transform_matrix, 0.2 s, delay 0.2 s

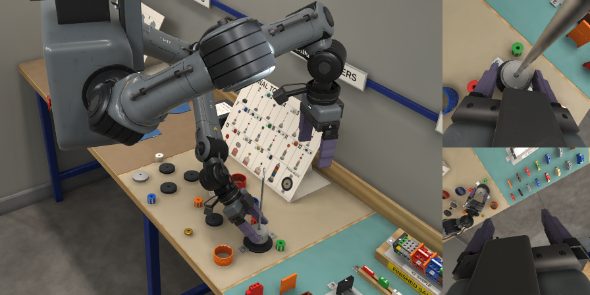R 446 -296 488, 0 0 -100, 0 -100 0, 94. L 429 -59 53, 55 -40 -73, -59 -81 -1, 67. Base. Camera -47 -1212 1160, 24 80 -55, 96 -27 3
right matrix: 1.000 -0.001 0.000 0.446 -0.001 -1.000 -0.001 -0.296 0.000 0.001 -1.000 0.488; gripper: 0.094
left matrix: 0.589 -0.590 0.552 0.429 -0.436 -0.807 -0.398 -0.059 0.680 -0.006 -0.733 0.053; gripper: 0.067
base: 0.000 0.000 0.000

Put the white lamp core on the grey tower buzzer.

right matrix: 1.000 -0.001 0.000 0.446 -0.001 -1.000 0.000 -0.295 0.000 0.000 -1.000 0.488
left matrix: 0.591 -0.590 0.551 0.382 -0.435 -0.808 -0.398 -0.013 0.679 -0.005 -0.734 0.073; gripper: 0.044
